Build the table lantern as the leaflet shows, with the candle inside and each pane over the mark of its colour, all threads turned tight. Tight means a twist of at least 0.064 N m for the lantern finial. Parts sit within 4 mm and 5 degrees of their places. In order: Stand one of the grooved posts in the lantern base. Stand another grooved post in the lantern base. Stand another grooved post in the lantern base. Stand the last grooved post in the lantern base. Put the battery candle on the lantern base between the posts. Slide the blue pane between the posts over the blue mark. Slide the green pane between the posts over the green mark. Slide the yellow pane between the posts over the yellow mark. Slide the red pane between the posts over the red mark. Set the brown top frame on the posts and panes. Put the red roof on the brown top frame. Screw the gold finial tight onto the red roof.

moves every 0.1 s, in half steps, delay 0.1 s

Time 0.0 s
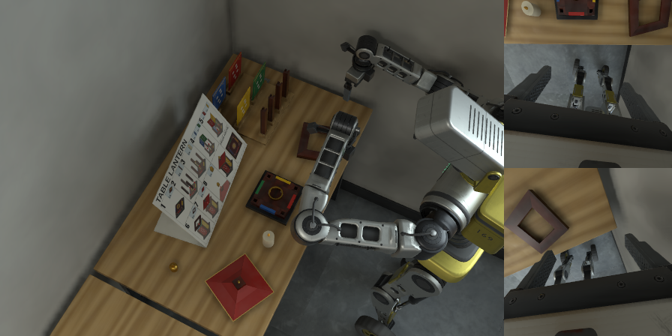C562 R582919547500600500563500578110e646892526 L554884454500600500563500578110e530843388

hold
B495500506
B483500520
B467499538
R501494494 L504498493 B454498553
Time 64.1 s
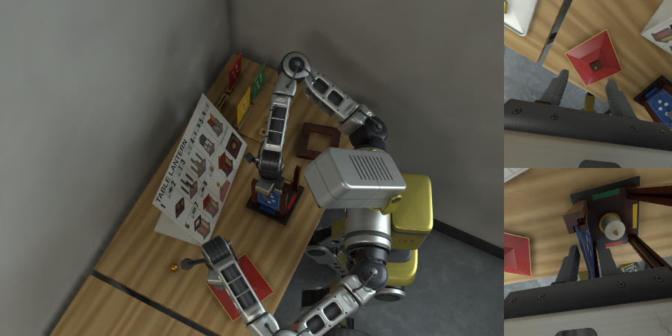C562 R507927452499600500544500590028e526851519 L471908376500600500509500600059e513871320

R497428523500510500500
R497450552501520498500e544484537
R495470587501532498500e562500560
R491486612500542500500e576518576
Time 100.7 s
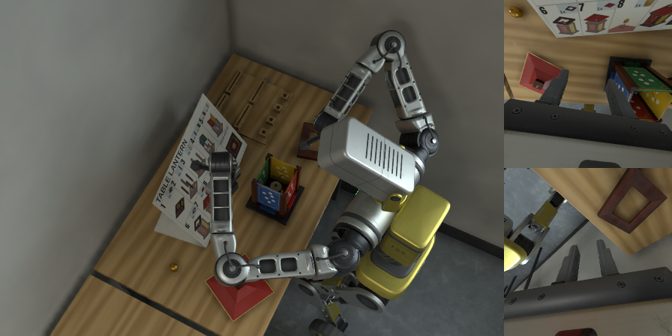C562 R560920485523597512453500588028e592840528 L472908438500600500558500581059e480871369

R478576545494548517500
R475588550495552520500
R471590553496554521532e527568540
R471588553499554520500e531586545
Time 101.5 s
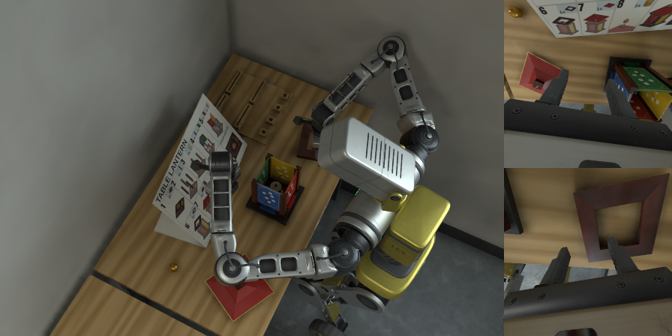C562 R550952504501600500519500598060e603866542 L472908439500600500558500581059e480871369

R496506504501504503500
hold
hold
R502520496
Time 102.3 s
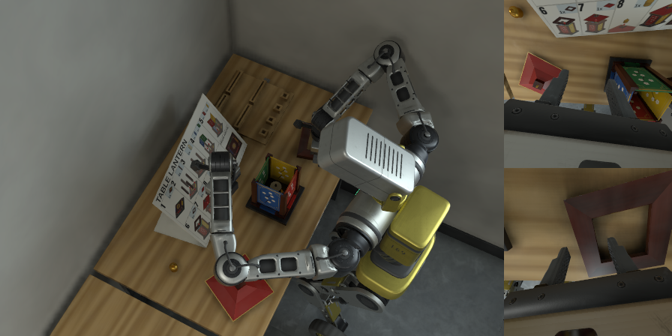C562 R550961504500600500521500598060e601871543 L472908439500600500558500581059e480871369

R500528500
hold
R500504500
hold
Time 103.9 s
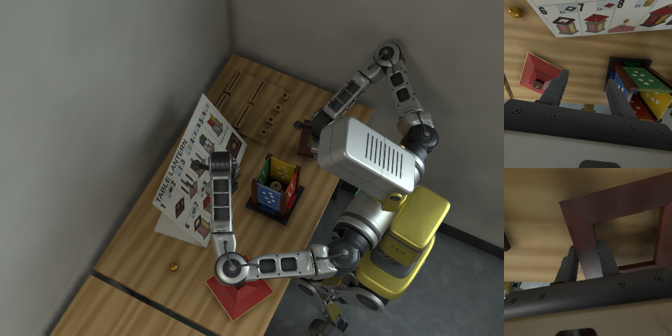C562 R550956504500600500519500598030e603872543 L472908439500600500558500581059e480871369

R486382484501484498500e504438491
R481384475501476498500e491438487
R471388463500464500500e478446482
R463396453500454500500e461450476
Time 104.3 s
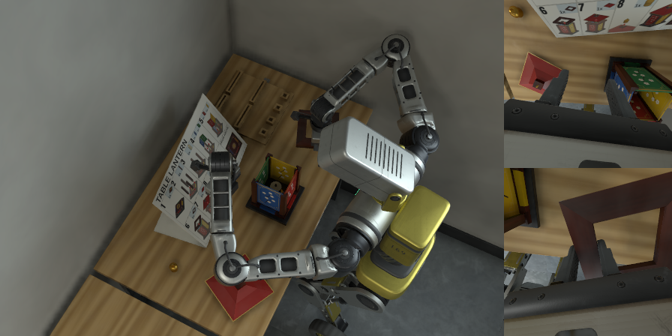C562 R546931499500600500502500600030e602859541 L472908439500600500558500581059e480871369

R452410438500442500500e440454468
R444422428500432500500e427462462
R437438420500422500500e414474453
R433452415502418501500e409484446
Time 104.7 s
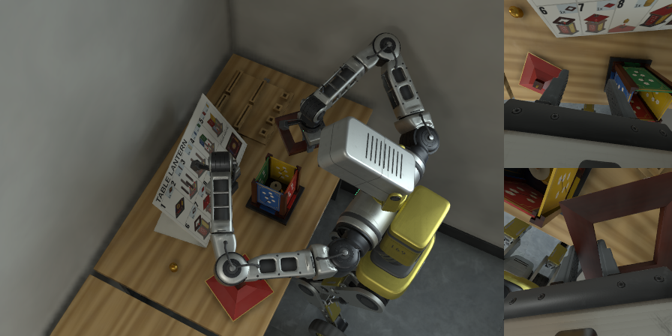C562 R535914484500600500454500589030e587851533 L472908439500600500558500581059e480871369

R433466415502418501500e411490440
R439482421500424500500e423500444
R454506439499440502500e440510455
R469526460499460502500
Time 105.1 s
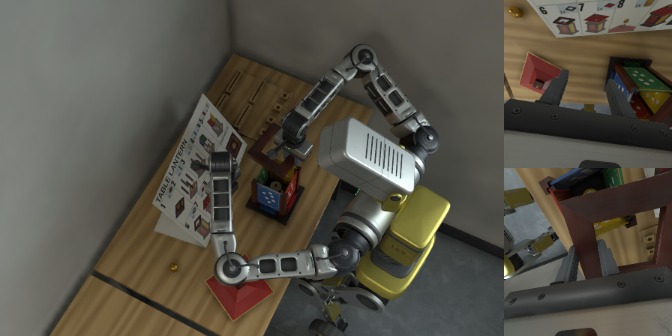C562 R522910468501600501415500552030e570851521 L472908438500600500558500581059e480871369

R483534480499480502500
R495530493
R500516500
hold
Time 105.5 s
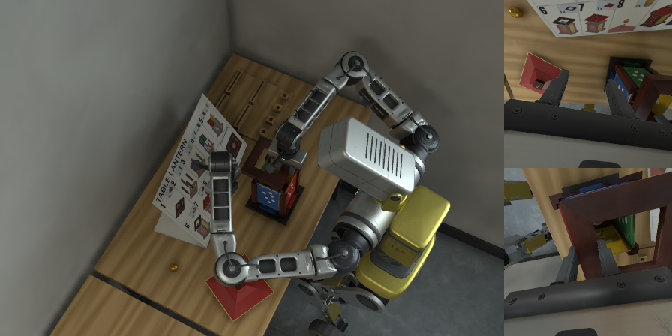C562 R520916465500600500410500544030e567854519 L472908439500600500558500581059e480871369

hold
R511500483
R521502466502500501500
R524506461
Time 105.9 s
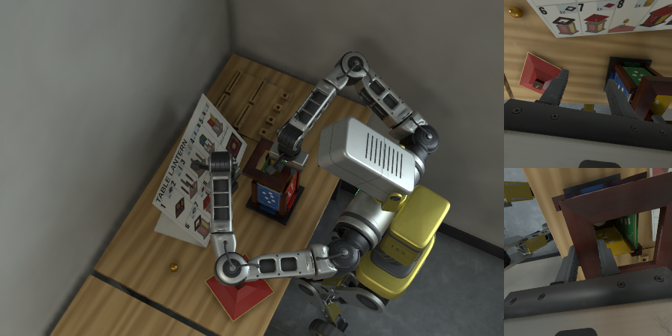C562 R522917462500600501410500544030e566854518 L472908439500600500558500581059e480871369

R520512470
R511516483
R504516496
R500512500
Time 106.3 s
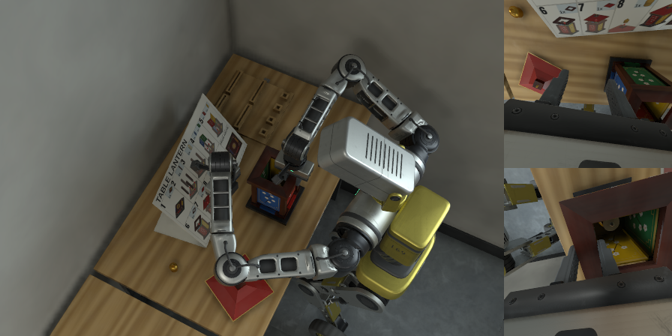C562 R525920457500600501410499544030e564855516 L472908439500600500558500581059e480871369

R500512500
R500512500
R500512500
hold
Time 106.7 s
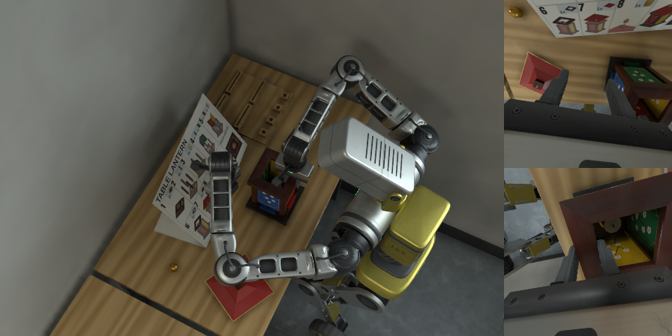C562 R525922457500600501410499544030e564856517 L472908439500600500558500581059e480871369

R500502500
hold
hold
R500502500500500500520
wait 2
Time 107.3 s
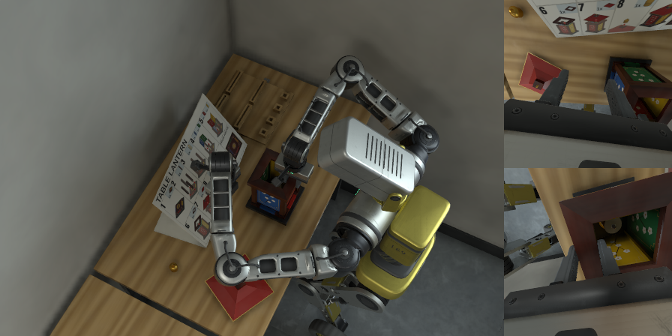C562 R525922457500600500410499544045e564856517 L472908439500600500558500581059e480871369

hold
R500486500e504486497 L502506487500492500500
R500462500e507474495 L506518470500480500500
R500442504 L511536443500462500500
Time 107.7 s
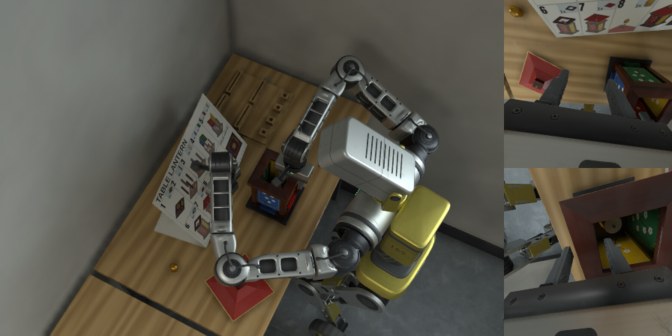C562 R525921457500600500410499544050e565854516 L472909437500600500555500584059e480872366

R501436512500504500500 L516552419500446500500
R505444536500510500500 L518560402500436500500
R511460568500520500500 L519562395500432500500
R516478597501528498510 L521564394500432500500
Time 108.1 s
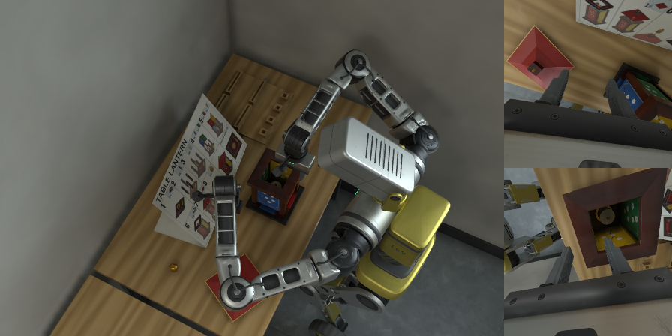C562 R526908463499600501413499549050e572850521 L476920419500600500517500599059e487877345

R518492616501532498500e575502560 L520564396500430500500
R519500623500534500500e582508556 L520564396501432498500
R519502623500536500500e580514551 L519562398501434498500
R519504623500536500500e574520544 L517552412498442499500
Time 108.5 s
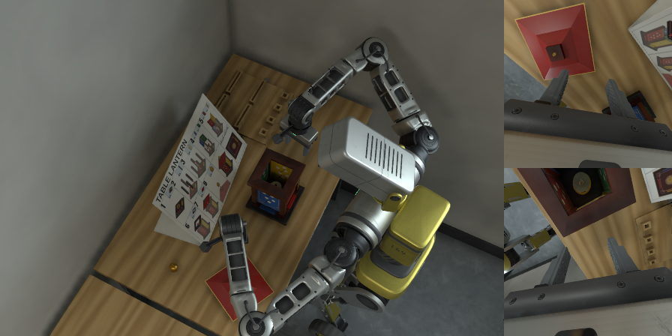C562 R530907487500600500427500568060e588852533 L480934396500600501467499594059e503880325

R519506623501534498500e570518535 L512538435498456499500
R519508623501534498500 L509524460500474500500
R516506620500534500500 L503510481500488500500
R516506602500530500500
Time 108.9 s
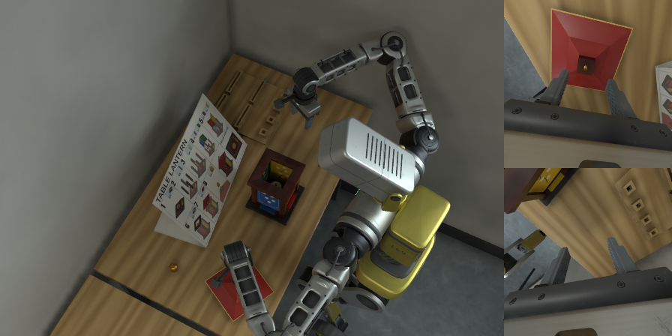C562 R534908514500600500447501585060e602856540 L482941384500600500442500581059e512879318

R513504578503522499500 L499500502
R506502546503512499500
R502500519500506500500
R500500504500502500500
